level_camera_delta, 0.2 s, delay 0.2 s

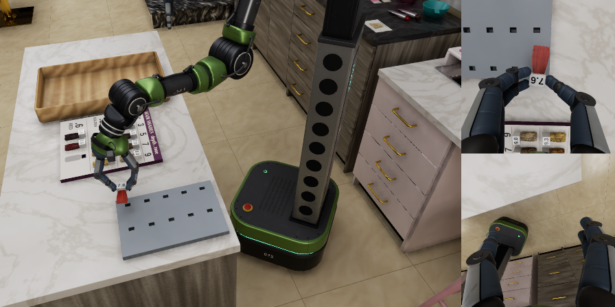R -277 747 1748, -2 100 0, -10 0 99, 126, tips 0 -75 146, 12 74 147, -12 74 147. L -291 762 733, 11 95 -29, -97 5 -22, 21, tips 0 19 145, 12 -20 146, -12 -20 146. Base. Camera 845, 0 67 75, 100 0 0

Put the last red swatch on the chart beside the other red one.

R500500500 L469486536501537504485t500492498i500507498m500506499 B500500500
